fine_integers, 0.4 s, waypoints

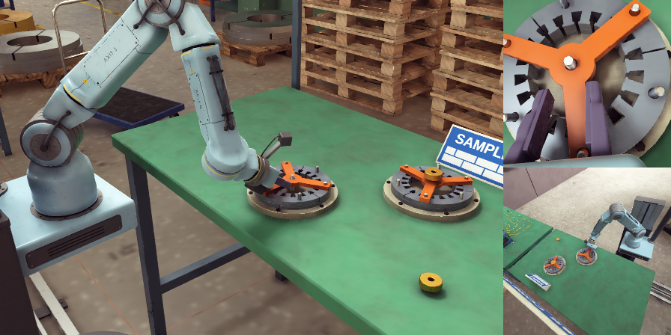R 414 -380 50, 79 -9 -60, -11 -99 0, 34. Base. Camera -343 -1116 636, 59 66 -46, 74 -68 -2
41416,-38011,4951,27635,-1476,13785,3365,0,0,0

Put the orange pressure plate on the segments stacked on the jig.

41401,-38243,5844,27668,-1532,13783,3653,8,2,1
